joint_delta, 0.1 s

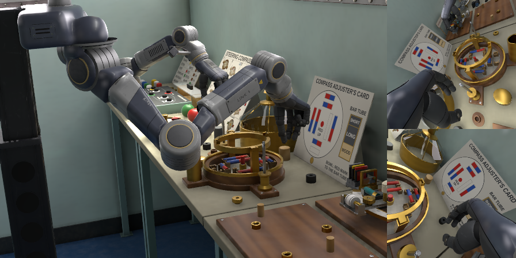R joints 49 59 -55 83 63 -81 -19, 572 -249 151, 0 0 -100, 82 58 -1, 21, tips 15 29 124, 23 65 126, 6 65 125, -10 41 64, -22 40 58. L joints 46 67 -67 102 74 -79 -7, 484 112 184, 0 0 -100, -59 80 0, 37, tips 15 -20 124, 23 -73 125, 6 -73 125, -10 -41 64, -22 -40 58. Torso joints 614. Base. Camera -53 -1599 588, 25 93 -26, 96 -28 -6

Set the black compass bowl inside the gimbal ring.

R500499499499499503496499t500500500i500500500m500500500r500500501l501500501 L573489481577420486652499t500500500i500500500m500500499r500500501l500500500 B500500500
